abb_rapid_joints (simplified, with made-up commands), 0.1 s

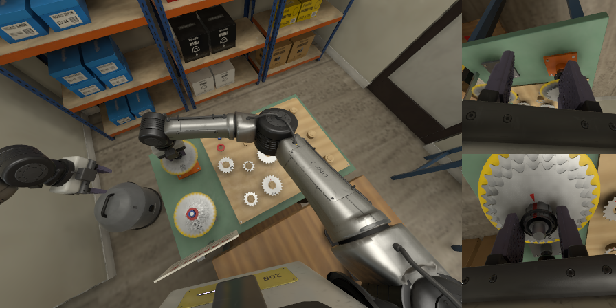R joints 73 -6 -87 77 73 -91 68, 466 154 145, 0 0 -100, 25 -97 0, 41. L joints 97 80 -107 122 94 -75 -60, 390 378 202, -3 -17 -98, 98 -18 0, 55. Torso joints 396. Base. Camera 215 -11 691, 35 -7 -93, -19 -98 0
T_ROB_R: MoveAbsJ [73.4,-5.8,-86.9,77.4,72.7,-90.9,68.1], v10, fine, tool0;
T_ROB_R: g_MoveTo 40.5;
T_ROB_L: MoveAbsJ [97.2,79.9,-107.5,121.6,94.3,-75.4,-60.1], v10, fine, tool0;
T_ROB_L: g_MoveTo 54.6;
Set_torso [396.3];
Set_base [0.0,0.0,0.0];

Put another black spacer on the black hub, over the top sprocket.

T_ROB_R: MoveAbsJ [73.0,-5.9,-87.1,77.2,72.5,-90.6,68.0], v20, fine, tool0;
T_ROB_R: g_MoveTo 30.6;
